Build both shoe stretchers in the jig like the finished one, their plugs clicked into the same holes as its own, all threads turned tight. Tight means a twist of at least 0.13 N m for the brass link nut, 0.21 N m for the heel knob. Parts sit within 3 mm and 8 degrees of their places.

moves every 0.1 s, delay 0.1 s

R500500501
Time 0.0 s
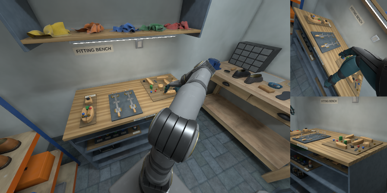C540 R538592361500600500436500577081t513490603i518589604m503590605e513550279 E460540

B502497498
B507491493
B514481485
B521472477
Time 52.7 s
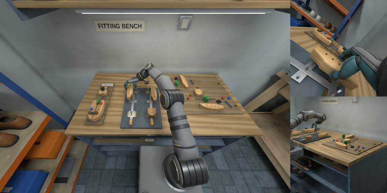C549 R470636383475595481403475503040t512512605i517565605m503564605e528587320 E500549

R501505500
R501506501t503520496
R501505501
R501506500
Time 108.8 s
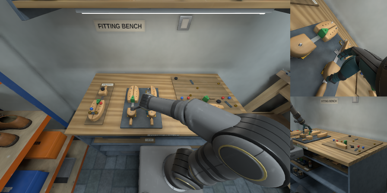C549 R507633340506600494507505600067t513500605i518579605m503579606e546547261 E500549

R576498504497500502500e540512478
R576498505498500502500e535514479
R577499507499500503500e532515482
R577499509500500503500e530516486
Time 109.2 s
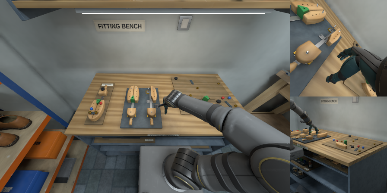C549 R534633341502600491507509599067t513500605i518579605m503579606e561551253 E500549

R577500510501500503500e530518490
R576500512502500502500e530519494
R577500513502500501500e532522497
R576501513503500500500e532524500
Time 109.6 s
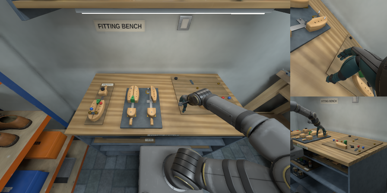C549 R562633344498600492506508599067t513500605i518579605m503579606e573558248 E500549

R576502513503500499500e532527502
R576503513504500498500e531529504
R575504514504500498500
R569504513504500498500
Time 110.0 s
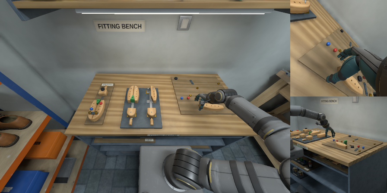C549 R590634348497600495506505600067t513500605i518579605m503579606e585568248 E500549

R560505512503500497500
R544506509
R529506506
R515504504501500499500
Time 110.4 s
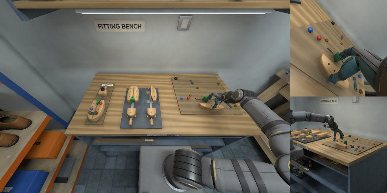C549 R612636352499600499506501600067t513500605i518579605m503579606e593578251 E500549

hold
hold
hold
hold
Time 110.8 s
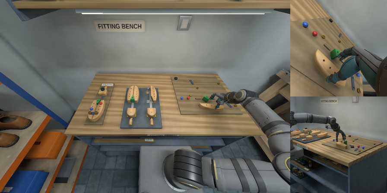C549 R616637353500600500505500600067t513500605i518579605m503579606e595580253 E500549

hold
R499500500
R498500500
hold
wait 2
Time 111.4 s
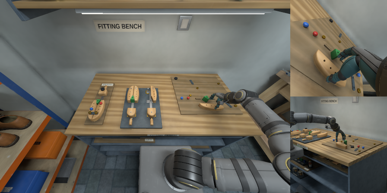C549 R616637353500600500506500600067t513500605i518579605m503579606e595580252 E500549

R500505501t500504500i500495500m500496500
R500511501t500505500
R500516501i500495500m500495500
R501517501t499505500i500496500m500495500
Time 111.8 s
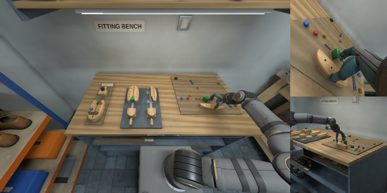C549 R616640353500600500506500600060t513503605i518575605m503576606e595580253 E500549

R500514501t500501500i500498500m500500499
R500511501t500507500i500495500m500498499
Rt500501500i500499500m500499500
Rt500507500i500495500m500496500
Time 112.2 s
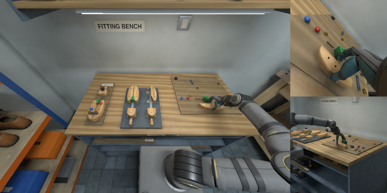C549 R616645353500600500506500600051t513508605i518570605m503573605e596582253 E500549

Rt500499500i500501500m500498500
hold
hold
Rt500504500i500495500m500495500
Ri500495500
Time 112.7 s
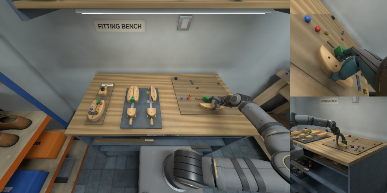C549 R616645353500600500506500600050t513508605i518570605m503571605e596582253 E500549

Ri500495500m500495500
Rt500504500i500495500m500495500
Rt500499500i500499500m500495500
Rt500503500i500498500m500499500
Rt500511498i500494499m500499499
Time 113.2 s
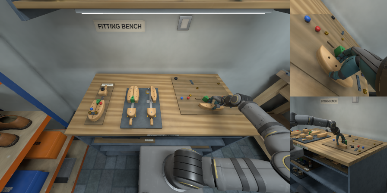C549 R616645353500600500506500600041t513510605i518565605m503564605e596582253 E500549

Rt501519497i500490498m500497499
Rt501520496i499488498m500495499
R500497501t501520496i499486497m500492498
R500493501
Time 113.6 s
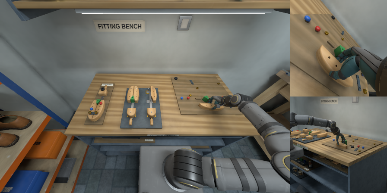C549 R616645353500600500506500600038t513513604i518564605m503565605e596582253 E500549

R500489500
R500482500
R499474500
R500463501
